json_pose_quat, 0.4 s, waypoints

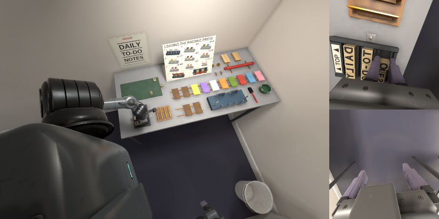R 275 -281 971, 0 0 -100, 0 -100 0, 94. L 156 352 848, 0 0 -100, -19 -98 0, 25. Base. Head 66 69. Camera 183 51 1753, 15 33 -93, 91 -41 0
{"right": {"position": [0.275, -0.281, 0.971], "rotation": [0.000, -1.000, 0.000, 0.000], "gripper": 0.094}, "left": {"position": [0.156, 0.352, 0.848], "rotation": [0.001, -0.996, 0.093, -0.002], "gripper": 0.025}, "base": [0.000, 0.000, 0.000], "head": [1.150, 1.199]}

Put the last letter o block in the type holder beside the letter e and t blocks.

{"right": {"position": [0.274, -0.281, 0.971]}, "left": {"position": [0.155, 0.352, 0.834], "rotation": [0.002, -0.996, 0.090, 0.002], "gripper": 0.014}}
